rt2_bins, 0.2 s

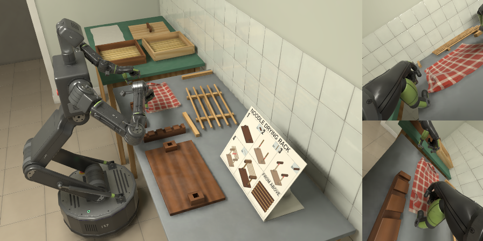R 390 -54 48, 21 -1 -98, 27 96 5, 25, tips 16 19 106, 16 75 108, 7 44 74, -10 40 66, -21 39 60. L 389 245 54, 50 -22 -84, -83 15 -54, 25, tips 16 -19 106, 16 -74 108, 6 -43 74, -10 -40 66, -21 -39 59. Base. Camera 61 -1750 1166, 24 77 -59, 95 -32 -3

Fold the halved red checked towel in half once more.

0 132 128 125 130 135 132 188 128 128 128 128 128 128 128 128 128 128 128 128 128 128 128 133 119 129 131 132 121 188 128 128 128 128 128 128 128 128 128 128 128 128 128 128 128 128 128 128
